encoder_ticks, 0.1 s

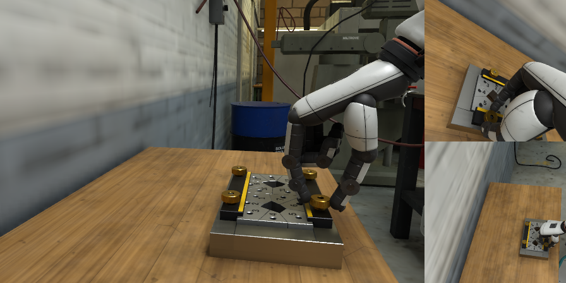R joints -35 -20 141 -59 49 68, 438 151 76, 3 -1 -100, 96 -27 3, 12, tips 24 43 177, 22 90 178, 10 63 98, -14 59 89, -30 58 80. Torso joints 455. Base. Camera 520 618 243, 16 -97 -20, -99 -16 1
1648,1826,3647,1381,2605,2824,12,24,43,177,22,90,178,10,63,98,-14,59,89,-30,58,80,455,0,0,2048

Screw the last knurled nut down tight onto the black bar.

1648,1826,3647,1381,2605,2824,14,17,43,177,29,91,178,10,63,98,-14,59,88,-30,58,80,455,0,0,2048
